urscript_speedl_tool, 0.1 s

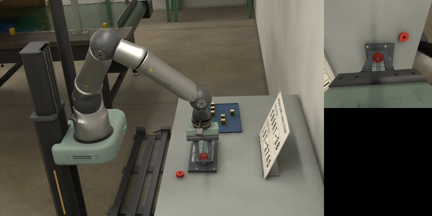R 65 918 1379, 0 100 0, -100 0 7, 30. Base. Camera 977, -4 46 89, 100 9 0

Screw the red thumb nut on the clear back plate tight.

speedl(in_tool([0.000, 0.000, 0.000, 0.01, -0.01, 1.36]), a=5)
rq_move(255)
set_base([0.000, 0.000, 0.00])
